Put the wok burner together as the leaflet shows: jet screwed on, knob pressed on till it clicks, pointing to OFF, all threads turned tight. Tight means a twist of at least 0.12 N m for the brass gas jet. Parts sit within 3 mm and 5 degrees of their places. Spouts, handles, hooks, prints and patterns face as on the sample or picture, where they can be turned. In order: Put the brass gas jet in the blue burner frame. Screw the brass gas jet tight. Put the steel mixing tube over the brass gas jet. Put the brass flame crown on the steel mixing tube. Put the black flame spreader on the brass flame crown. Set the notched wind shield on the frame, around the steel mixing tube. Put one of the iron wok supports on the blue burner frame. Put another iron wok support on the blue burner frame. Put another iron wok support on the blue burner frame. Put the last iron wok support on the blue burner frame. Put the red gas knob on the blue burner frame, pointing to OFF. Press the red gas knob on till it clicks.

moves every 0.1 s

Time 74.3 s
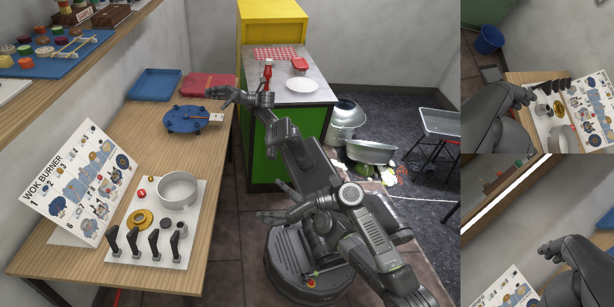C542 R482648497420504441441481578096t515488623i521606624m504606625r487607622l472604602e529697569 L528662380421516559551463578096t515512623i521394624m504394625r487393622l472396602e611686314

R501499500 L501499500
Rm500498500
Ri498500500m500481499r500489501l500498501
Ri496500500m500456485r500458494l502476507
Ri495500500m502445462r502437467l506446496
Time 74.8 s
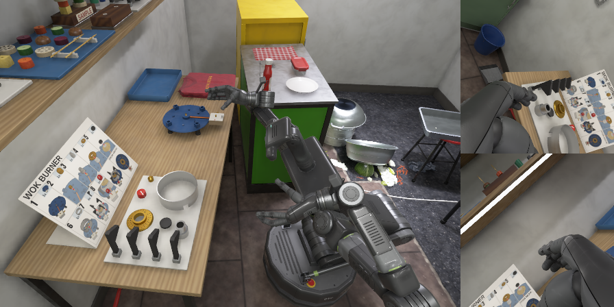C542 R482648497420504441441481578086t515488623i518605624m504572617r487576620l473589608e529697569 L527662380421516559551463578096t515512623i521394624m504394625r487393622l472396602e611686314

Rm502459456r503450448l507439468
Ri498500500m502483469l505462455
Rl501489465
Rm500499494l500500486
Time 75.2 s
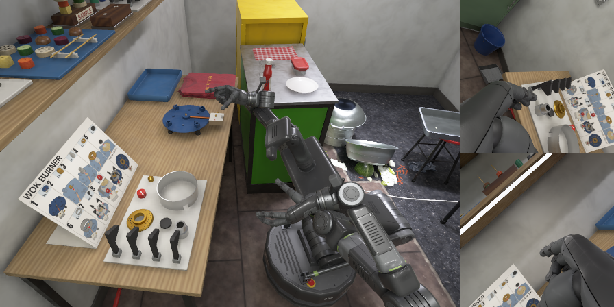C542 R482648497420504441441481578072t515488623i515605624m506544578r490540571l478538564e529697569 L527662380421516559551463578096t515512623i521394624m504394625r487393622l472396602e611686314

Rm500500496r500500495l501500495
R502497500l501501496 L502498500
R503494501r500501497l500501497e500497500 L503494500e503495501
R504489501500500501500e501493500 L503489501500500501500e506489501
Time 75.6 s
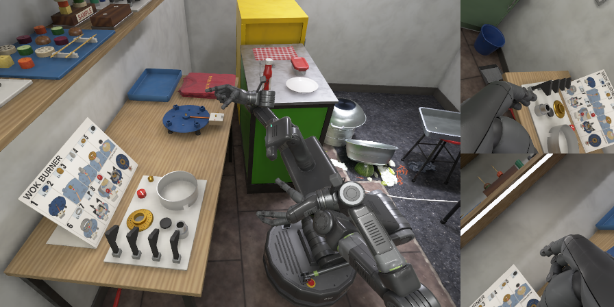C542 R483647498420504441441481578072t515488623i515605624m506544575r490540566l479539560e529697569 L528661380421516559551463578096t515512623i521394624m504394625r487393622l472396602e612685314

R504484501e504488500 L504484501e508483501
R504481500500500501500e507483501 L503482501e509479501
R502478500e507480501 L503479500e511474502
R502476500e508478500 L502476500500500500500e513470502
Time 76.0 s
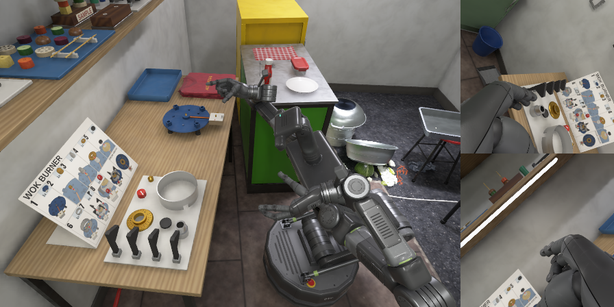C542 R484639498420503440441480578072t515488623i515605624m506544575r490540566l479539560e531690569 L529653380421516559551464578096t515512623i521394624m504394625r487393622l472396602e616677315

R502472500e507475500 L502472500500500501500e514466503
R502470500e509473500 L502471500e514464504
R501472500e510474501 L501473500e513464504
R501475500500500500500e511475502 L500475500e512465503
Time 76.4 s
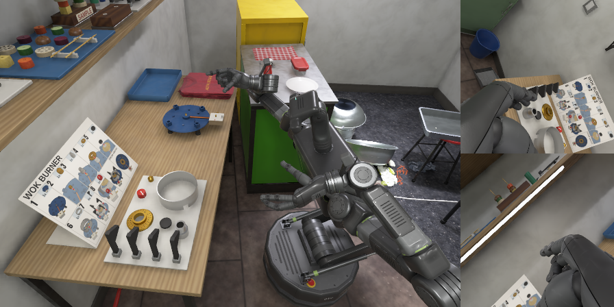C542 R484628498420503440441480578072t515488623i515605624m506544575r490540566l479539560e534680569 L529642380421515559552464578096t515512623i521394624m504394625r487393622l472396602e621663316

R500475500e511475502 L500475500e512465503
R501475500e511474502 L501475500e512465504
R501476500e510475501 L501475500e512466504
R501476500e509476501 L501476500e511467504
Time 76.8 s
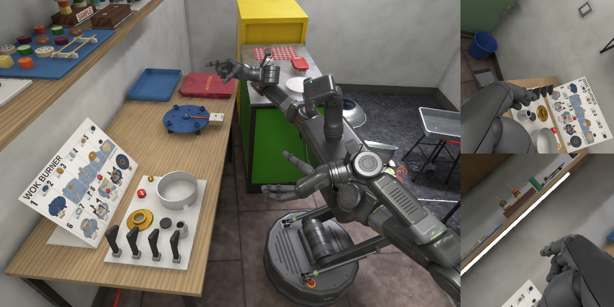C542 R485618498420503440441480578072t515488623i515605624m506544575r490540566l479539560e538670569 L529632380421515560552464578096t515512623i521394624m504394625r487393622l472396602e626650317

R500477500e508477501 L500477500e510468503
R499476500e508477500 L500477500e510468504
R500478500e507478500 L500478500e509469504
R500478500e506478500 L500477500e509469504
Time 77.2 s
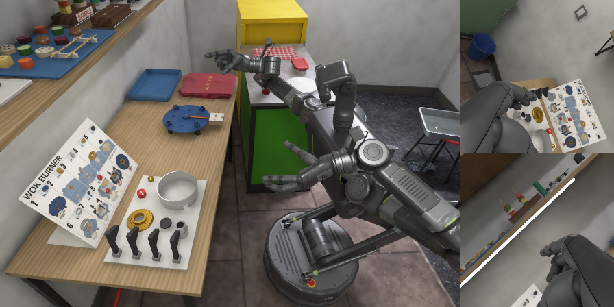C542 R484609498420503440441480578072t515488623i515605624m506544575r490540566l479539560e541660569 L529624380421515559552464578096t515512623i521394624m504394625r487393622l472396602e630637319

R500479500e506479500 L500478500e508470503
R499478500e506478500 L500478499e508470503
R499478500e507478500 L499479499e507469503
R499477500e506477500 L499477499e507467504
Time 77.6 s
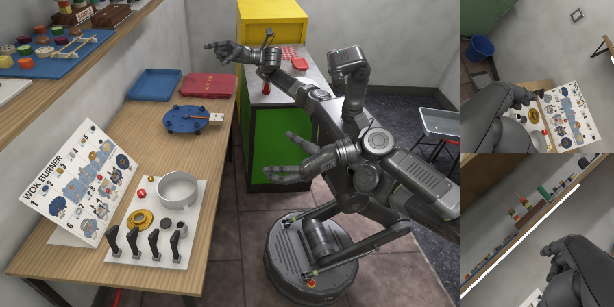C542 R484601498420503440441480578072t515488623i515605624m506544575r490540566l479539560e544652569 L529615380421515560552464578096t515512623i521394624m504394625r487393622l472396602e633625320

R499476500e505476499 L499476500e507466504
R499477500e506476499 L499476500e507467504
R499477500e505476499 L499476500e506468504
R498478500e504478499 L499478500e505470503
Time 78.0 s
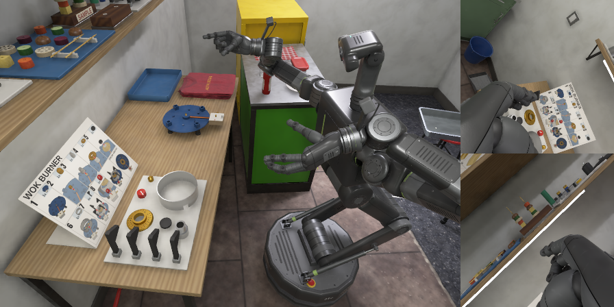C542 R484591498420503440441480578072t515488623i515605624m506544575r490540566l479539560e546643569 L529606380421515559552464578096t515512623i521394624m504394625r487393622l472396602e636612322

R498478500e503478499 L499478499500500499500e504470503
R498477499500500499500e503477499 L499478499e504469503
R499475500e503476498 L498475500e504468504
R499476500e502477498 L498475500e503469503
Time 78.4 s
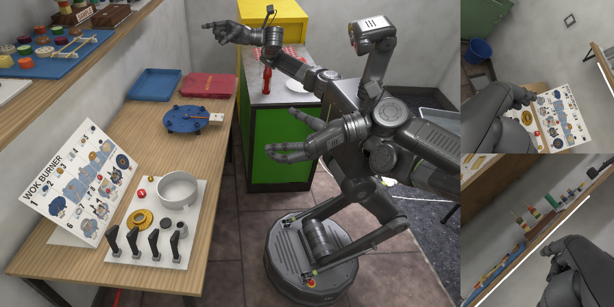C542 R484582498420504440441480578072t515488623i515605624m506544575r490540566l479539560e547634568 L529597380421516560551464578096t515512623i521394624m504394625r487393622l472396602e637600323

R498476500e502477499 L498475500e503470503
R498478499e502478499 L499477499e503472502
R498478499e502478499 L499478499e502472502
R498477500e501478499 L499476500e502471502
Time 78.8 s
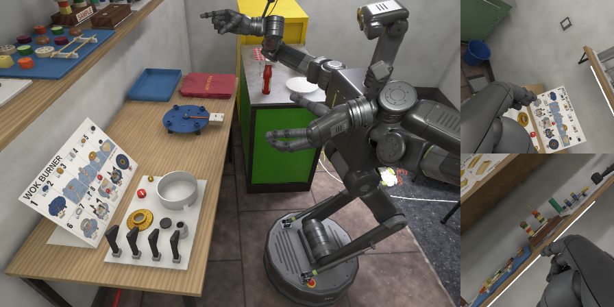C542 R483573497420504440441480578072t515488623i515605624m506544575r490540566l479539560e548625568 L529588380421516559551464578096t515512623i521394624m504394625r487393622l472396602e638589324

R498476500e501478499 L498477500e501472502
R498477500e500478499 L498477500e500473502
R499478500e500479499 L498478499500500499500e500474501
R499480500e501480499 L499479499e500475500
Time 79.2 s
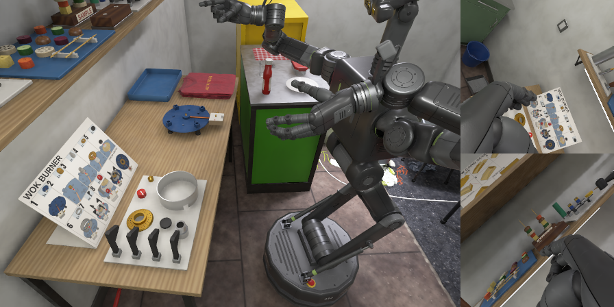C542 R483565498420504441441480578072t515488623i515605624m506544575r490540566l479539560e548616567 L528579380421516560551463578096t515512623i521394624m504394625r487393622l472396602e639578325

R498484499500500499500e502481500 L499483500e499478499
R499486499e501485500 L499487500e499483499
R499491500 L499491500e499489500
R499494500
